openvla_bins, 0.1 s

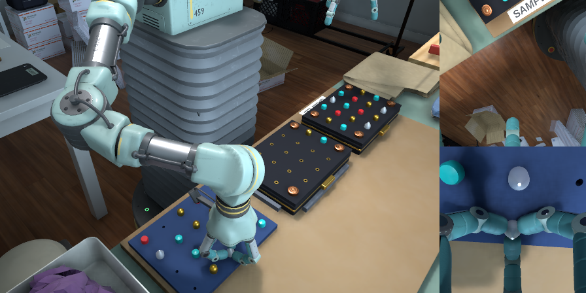R 22 217 716, -1 76 65, 93 -24 29, 12, tips 0 -14 132, 12 7 132, -12 6 132. L 352 -380 1006, -1 76 65, -70 46 -55, 142, tips 0 82 147, 71 -41 147, -71 -41 147. Base. Camera 661, 1 -76 -64

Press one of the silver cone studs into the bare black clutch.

128 124 125 128 128 128 0 128 128 128 128 128 128 128 128 128 128 128 128 128 128 128 255 128 128 128 128 128 128 128 128 128 128 128 128
